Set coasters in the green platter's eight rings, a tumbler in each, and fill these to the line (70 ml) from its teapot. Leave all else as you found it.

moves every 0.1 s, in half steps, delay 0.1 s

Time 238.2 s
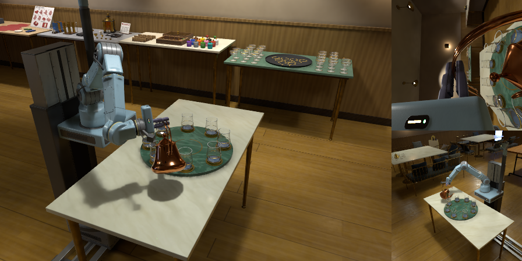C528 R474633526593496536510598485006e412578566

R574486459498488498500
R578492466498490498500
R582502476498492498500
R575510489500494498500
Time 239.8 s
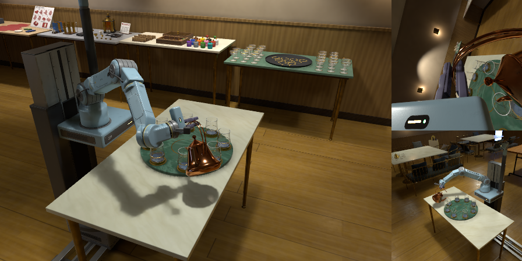C528 R501633524587497549529583453010e425594563

R499496504487500494500
R499496504491500495500
R498494502494500497500
R498494502494500497500
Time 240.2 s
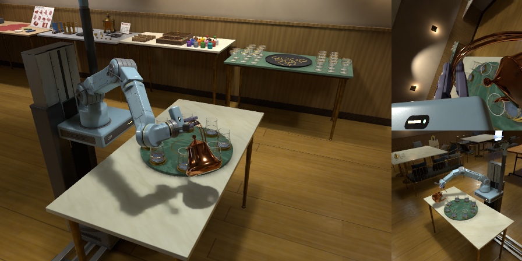C528 R500633524587497549532579448010e424593563

hold
hold
hold
hold
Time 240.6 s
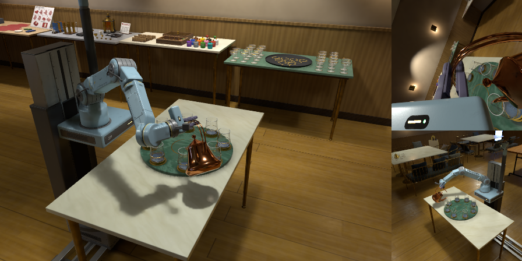C528 R500633525587497549532578447010e424593563

R500496500
hold
hold
R498496502495500495500
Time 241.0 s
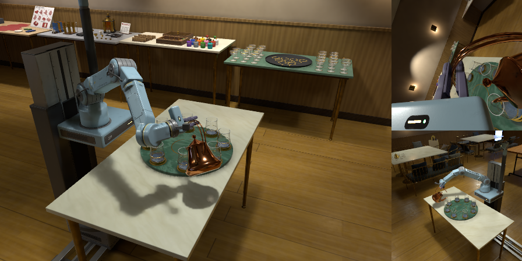C528 R500633524587497549532578447010e424593563

R498494502495498491500
R498494502495498493500
R498496502493498495500
hold
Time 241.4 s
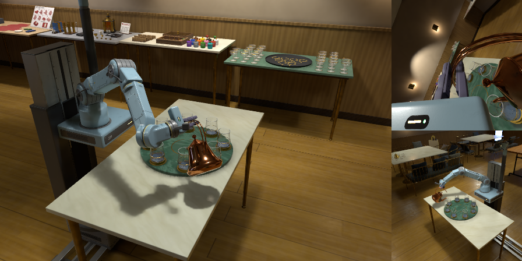C528 R500632525586495550535576446011e424594562

hold
hold
hold
R500494502
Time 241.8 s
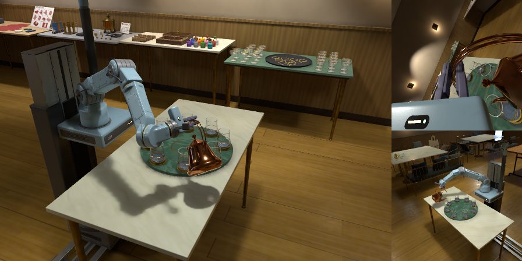C528 R500632525586495550536576446011e424594562

hold
hold
hold
R498496500496500497500
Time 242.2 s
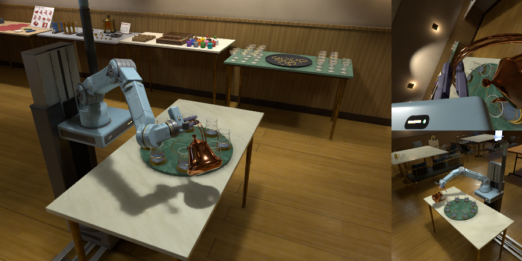C528 R500632525586495550536576446011e424594562

hold
R498496502
hold
hold
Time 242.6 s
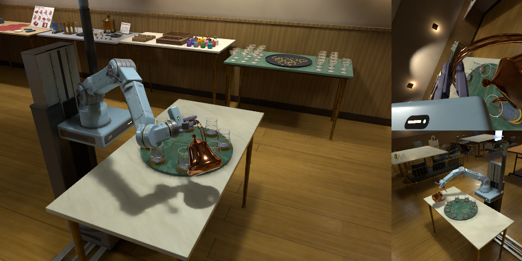C528 R500632525586495550536575445011e424594562

hold
hold
hold
hold
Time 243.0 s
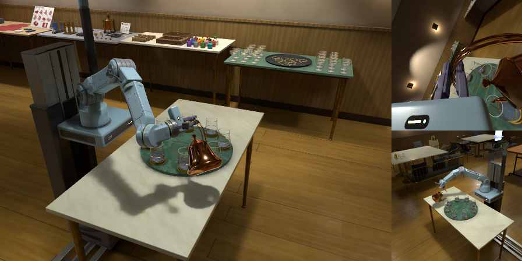C528 R500632525586495550536575445011e424594562

hold
R498494502
R498494502496500497500
hold
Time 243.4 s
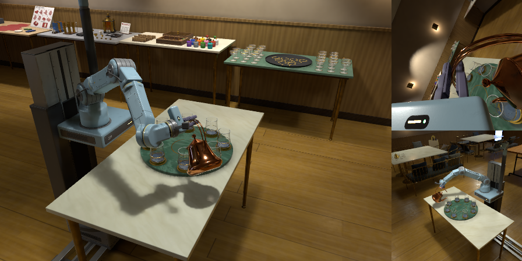C528 R500632526586495550536575445011e423593562

hold
R500496502
hold
hold
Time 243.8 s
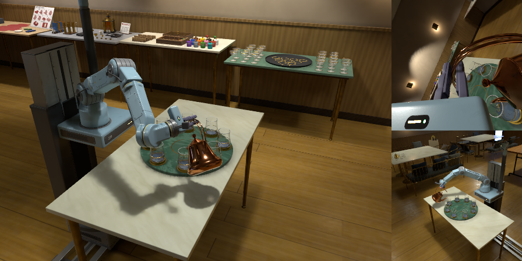C528 R500632526586495550537575445011e423593563

hold
hold
hold
R498496502
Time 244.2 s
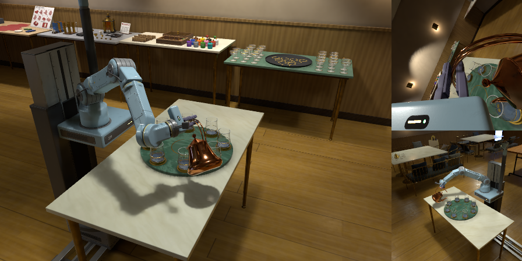C528 R500632526586495550537575445011e423593563

hold
hold
R500496498
R506502487508500503500
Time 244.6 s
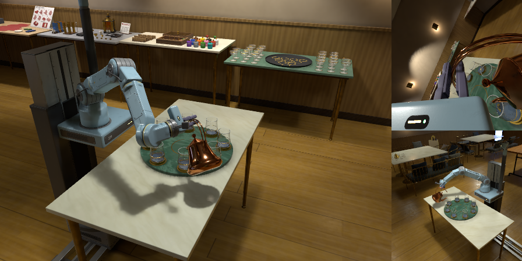C528 R500632526586495550537575445011e423593563

R513508476522500511500
R511508478528500515500
R505500489530502512500
R501496494530502514500
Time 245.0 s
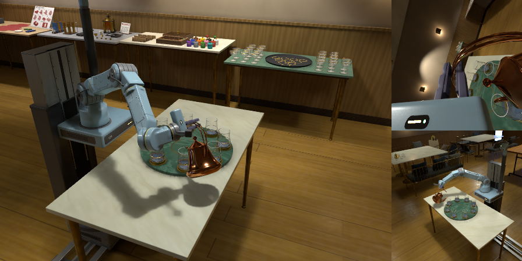C528 R502634522587494550529587459010e425598561

R505498493530500514500
R506502487526500513500
R508506483521500509500
R505504489511500505500
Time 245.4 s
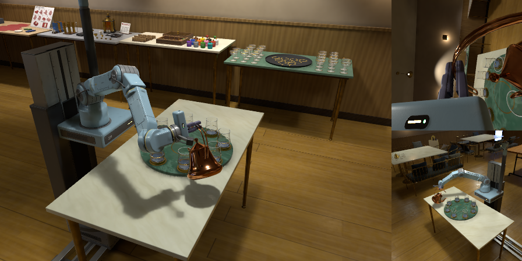C528 R503635519588493548518596480006e426600561

R501500496
hold
hold
R500496500500500498500
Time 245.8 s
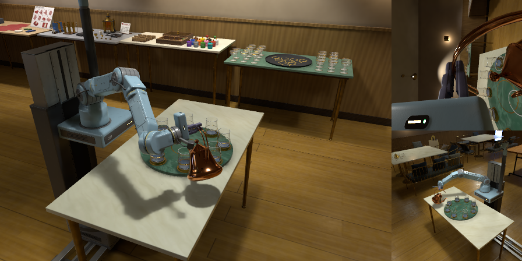C528 R504636518588493547517597483006e427602560

hold
hold
R498496502
hold
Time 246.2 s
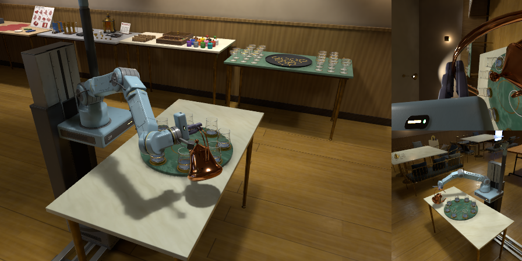C528 R504636518588493547517597484006e427602560

hold
hold
hold
hold
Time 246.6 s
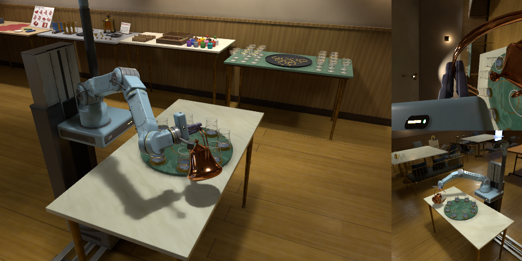C528 R504636519588493547517597484006e427602560

hold
hold
hold
hold
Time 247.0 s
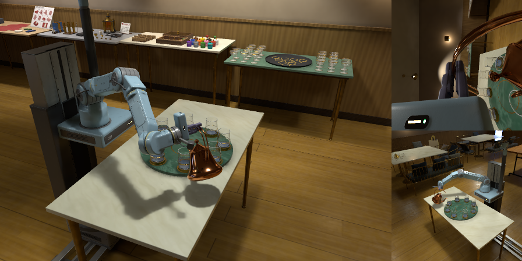C528 R504636519588493547517597484006e427602560

hold
hold
hold
hold
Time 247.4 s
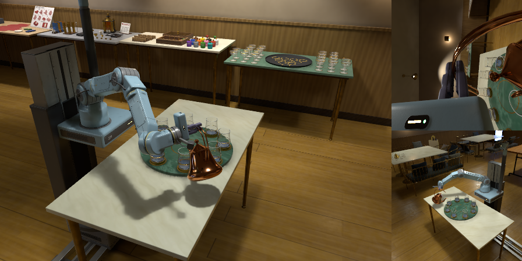C528 R504636519588493547517597484006e427602560

hold
hold
hold
hold
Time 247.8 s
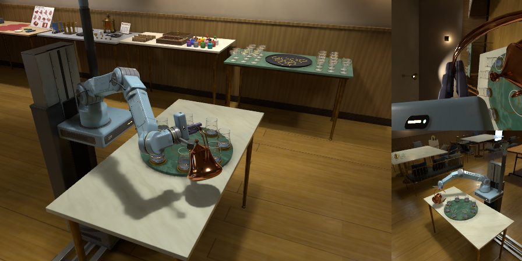C528 R504636519588493547517597484006e427602560

hold
hold
hold
hold
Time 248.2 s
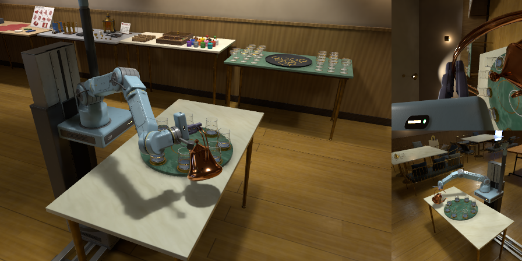C528 R504636519588493547517597484006e427602560

hold
hold
hold
hold
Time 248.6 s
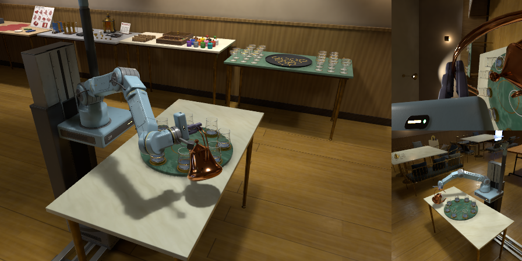C528 R504636519588493547517597484006e427602560

hold
hold
R508488503498502498500
R521480507498504498500
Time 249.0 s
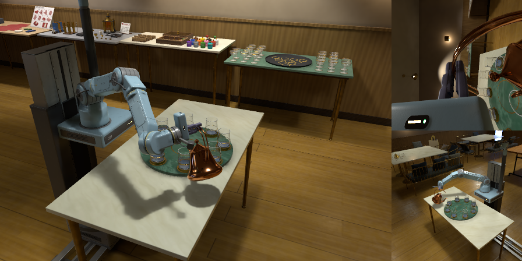C528 R504635518588493547517597484006e427602560

R540484517498506500500
R557494523498508500500
R572502529498512498500e541508535
R578504531498514498500
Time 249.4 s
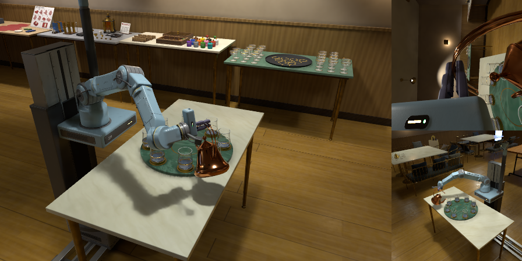C528 R514634522590494543515597482006e431601564

R576502529498512500500
R563502524498510500500
R547500518498508498500
R532498516496506499500
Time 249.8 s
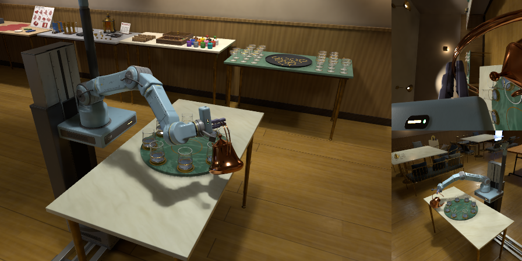C528 R529635528593495535513597480006e438604571

R513490521487504496500
R495482529477502493500
R490480529469500490500
R491484527467500490500
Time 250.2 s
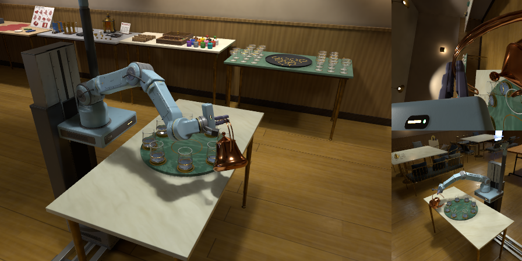C528 R531633532594495533516594470006e440601575

R494490519464500488500
R495492511464500488500
R499496506467500490500
R499496506471500492500
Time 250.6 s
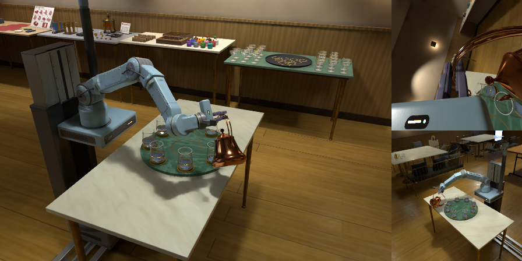C528 R530632536594496534522583448009e439597577

R497494506479498494500
R497494504485498496500e505498507
R499494504487500496500
hold
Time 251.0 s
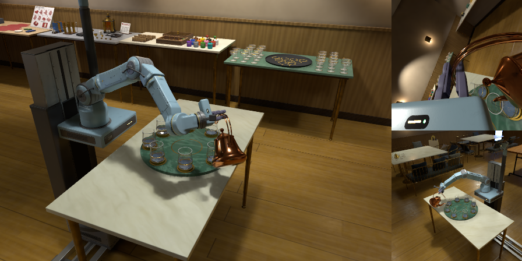C528 R529632537594498535525575438010e439596578

R498496502494500497500
hold
hold
hold
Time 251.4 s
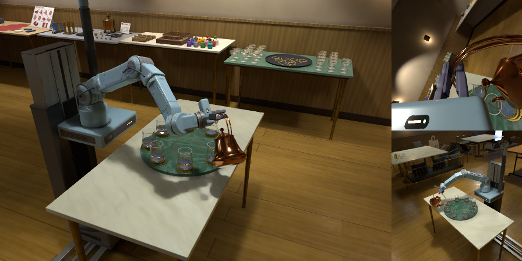C528 R529632537594498535526573437011e440596579

hold
hold
hold
hold
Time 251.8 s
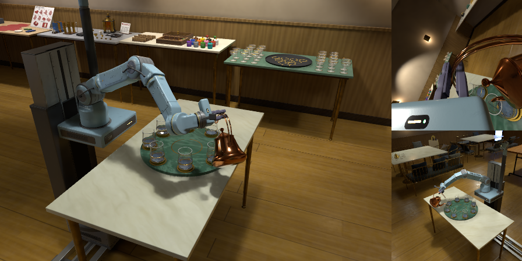C528 R529632537594498535526573437011e440596579

R500496500494500497500
R500494502492498497500
R498494502492498497500
hold
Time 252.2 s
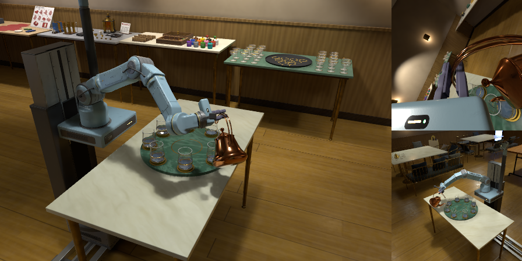C528 R529632538593498536527572436011e440596579

hold
R500496502
hold
hold
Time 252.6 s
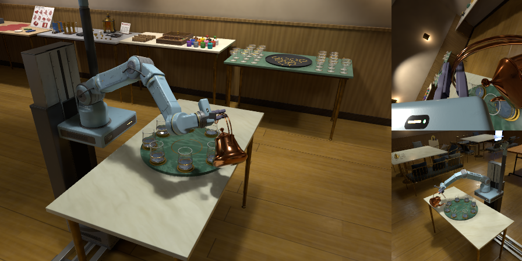C528 R529632538593498536527571435011e440596579

R498496502494500497500
hold
hold
hold
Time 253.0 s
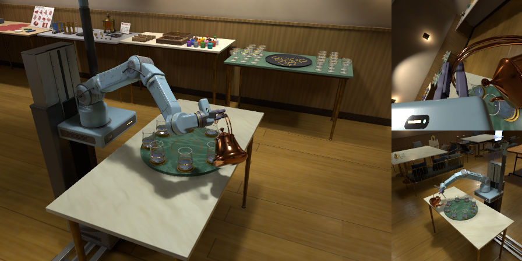C528 R529632538593497536527570434011e440595579

hold
hold
R498494502
hold
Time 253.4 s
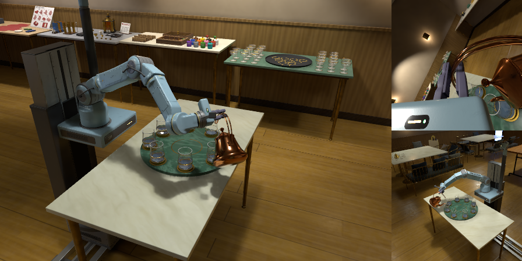C528 R529632538593497536527570434011e440595579

hold
hold
hold
hold
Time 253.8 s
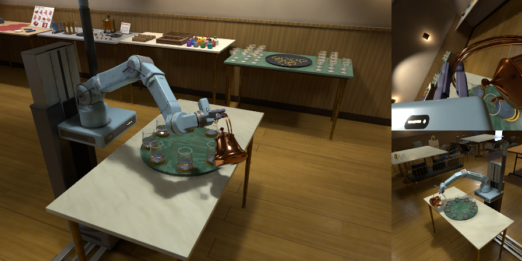C528 R529631538593497536527570434011e440595579

hold
R498496502
hold
R500496502494500499500
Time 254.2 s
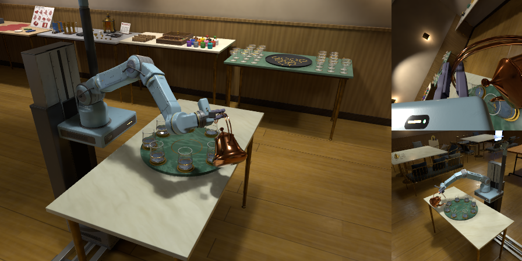C528 R529631538593497536527570434011e440595579

hold
hold
hold
hold
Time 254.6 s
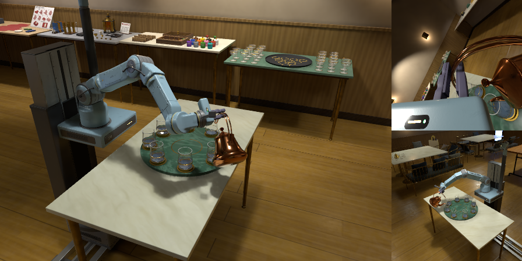C528 R529631538593498536527570433011e440595580

R498496502
hold
hold
hold
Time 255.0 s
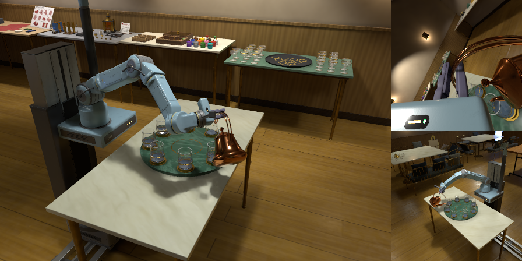C528 R529631539593498536527570434011e440595580

R498494500496500497500
R500496498498500498500
R504502483510500503500
R508510471523500507500
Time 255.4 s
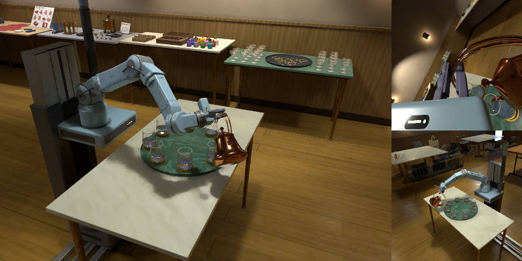C528 R529631538593498536527571435011e440595579

R507508473529500508500
R504500485531500508500
R501496494531502508500
R501500492533502508500
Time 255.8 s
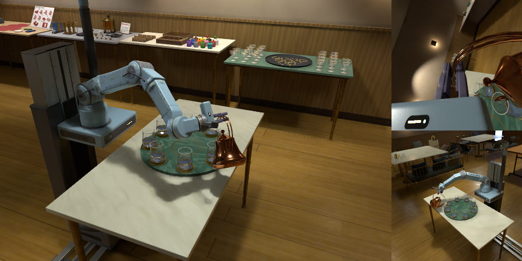C528 R531633533593496536522586454010e440600576

R504502485533500508500
R506506481529500508500
R503502488517500504500
hold
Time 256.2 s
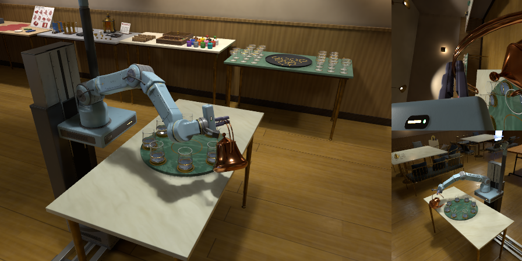C528 R531635530594494534515596476006e440603574

R500496500
R500496500498500500500
hold
hold
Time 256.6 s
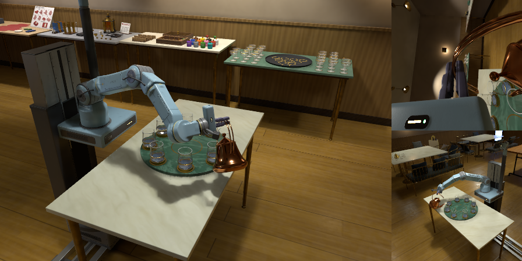C528 R531635530594494534514596477005e440604573

hold
hold
hold
hold
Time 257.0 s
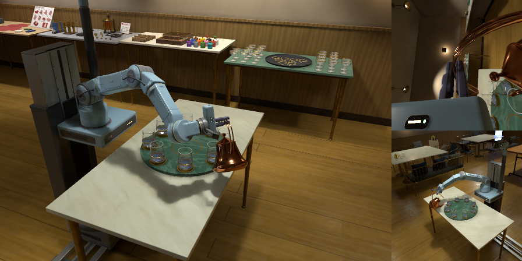C528 R531635530594494534514596477005e440603573

hold
hold
hold
hold
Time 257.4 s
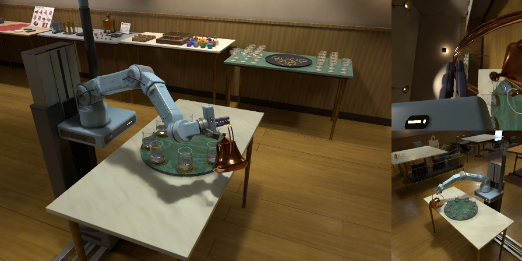C528 R531635530594494534514596477005e440603573

hold
hold
hold
hold
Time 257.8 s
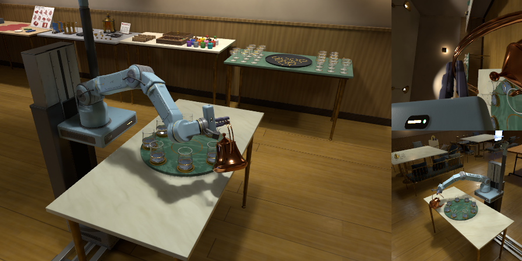C528 R531635530594494534514596477005e440603573

hold
hold
hold
hold
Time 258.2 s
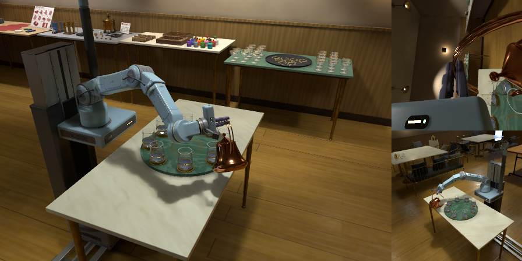C528 R531635530594494534514596477005e440603573

hold
hold
hold
hold
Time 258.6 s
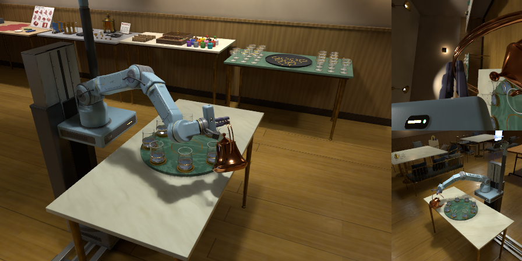C528 R531635530594494534514596477005e440603573

hold
R509488509498498498500
R521480520498494498500
R539480536498490498500
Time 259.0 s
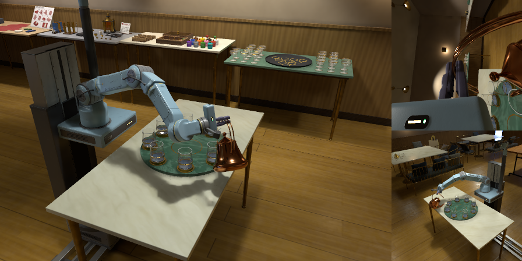C528 R533634531594494535514596477005e440603573

R550486546498486498500
R556494566498482498500
R554500582498478498500e533540522
R548504595498474500500
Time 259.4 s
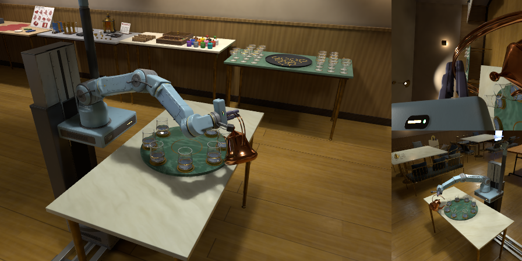C528 R544632543589494546517596479005e444608575

R540508594498474500500
R526506583498478498500
R519504572496482499500
R509502553498488498500
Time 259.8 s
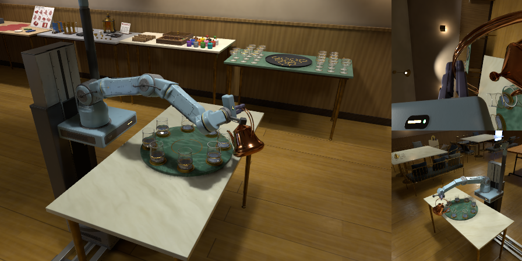C528 R552634562579495561520596482005e450615581

R503498538496492497500
R493492529489496491500
R485482528480498484500
R481480527473500481500
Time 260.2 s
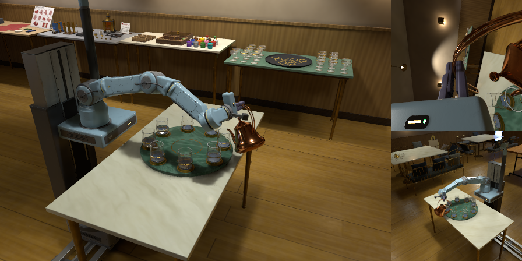C528 R552634570576496565524595478006e452614585

R482486520471500479500
R488492514469500478500e500478516
R493494509469500478500
R495494509471500477500
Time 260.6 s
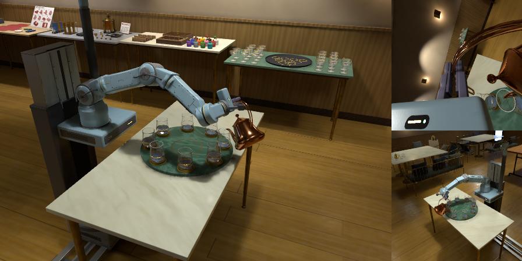C528 R549632574576498565537584460008e451605589

R495494507473500479500
R495494505480500484500
R495492507484498488500
R495494505489498491500
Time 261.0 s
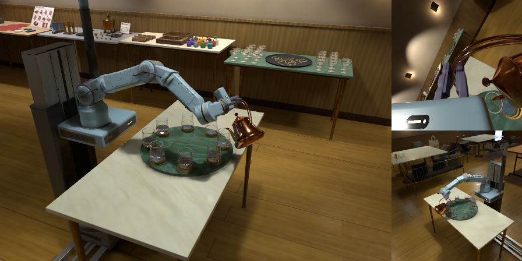C528 R548631576575499566546571448011e450603591

R497496504493500495500
R498496502496500497500
R498496502496500497500
R500496500
